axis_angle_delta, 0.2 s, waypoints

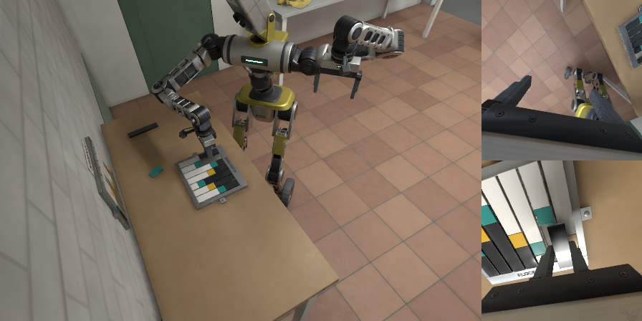R 427 -108 51, -1 0 -100, -67 -74 1, 29. L 301 349 377, 0 0 -100, 0 -100 0, 110. Base. Camera 1160 377 975, -60 -27 -75, -36 93 -5

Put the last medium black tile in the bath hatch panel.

right position: 0.6 1.6 -0.6; rotation: 0.40 -0.04 0.92 1.4; gripper: 1.9
left position: 0.0 0.0 0.0
base: 0.0 0.0 0.0
